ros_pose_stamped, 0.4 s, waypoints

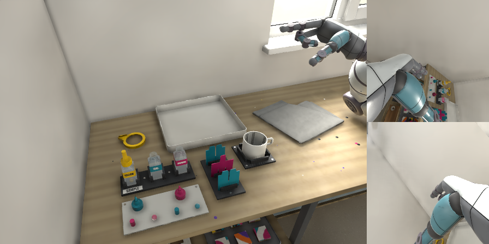R 603 -400 430, 91 40 -14, 42 -84 35, 85, tips 21 -14 152, 22 129 153, 9 55 96. L 618 212 356, 35 -92 -18, -82 -39 43, 119, tips 21 13 152, 30 -130 154, 6 -130 154. Base. Camera 821 304 670, 14 -79 -59, -99 -13 -6
right_pose: {position: {x: 0.6025, y: -0.3996, z: 0.4302}, orientation: {x: -0.698, y: -0.286, z: -0.656, w: 0.018}}
right_gripper: {position: 0.0854}
right_thumb: {thumb_x: 0.0214, thumb_y: -0.0139, thumb_z: 0.1518}
right_index: {index_x: 0.0217, index_y: 0.1293, index_z: 0.1526}
right_middle: {middle_x: 0.0086, middle_y: 0.0545, middle_z: 0.0962}
left_pose: {position: {x: 0.6178, y: 0.2119, z: 0.3558}, orientation: {x: 0.712, y: -0.285, z: 0.433, w: 0.473}}
left_gripper: {position: 0.1190}
left_thumb: {thumb_x: 0.0213, thumb_y: 0.0135, thumb_z: 0.1519}
left_index: {index_x: 0.0299, index_y: -0.1296, index_z: 0.1536}
left_middle: {middle_x: 0.0058, middle_y: -0.1301, middle_z: 0.1545}
base: {forward: 0.0000, left: 0.0000, turn_left: 0.000}

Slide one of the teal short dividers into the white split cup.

right_pose: {position: {x: 0.6303, y: -0.3897, z: 0.4331}, orientation: {x: -0.715, y: -0.276, z: -0.641, w: 0.020}}
right_gripper: {position: 0.0682}
right_thumb: {thumb_x: 0.0214, thumb_y: -0.0030, thumb_z: 0.1531}
right_index: {index_x: 0.0217, index_y: 0.1120, index_z: 0.1548}
right_middle: {middle_x: 0.0089, middle_y: 0.0546, middle_z: 0.0929}
base: {forward: 0.0001, left: -0.0001, turn_left: 0.000}
